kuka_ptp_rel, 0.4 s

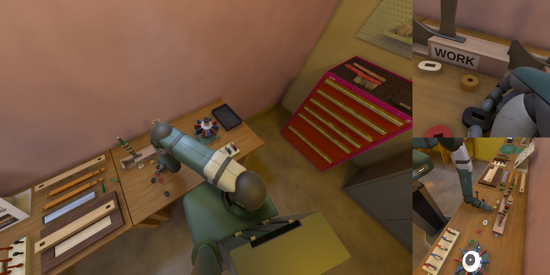R joints -36 83 98 -46 41, 466 341 -3, -3 47 -88, 100 8 1, 13, tips 18 27 107, 17 65 108, 6 43 69. Torso joints 780. Base. Camera 5 150 978, 51 -18 -84, -33 -94 0

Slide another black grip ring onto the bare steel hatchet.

PTP_REL {A1 -0.37, A2 -3.94, A3 0.99, A4 6.89, A5 -10.91}
GRIP(9.5)
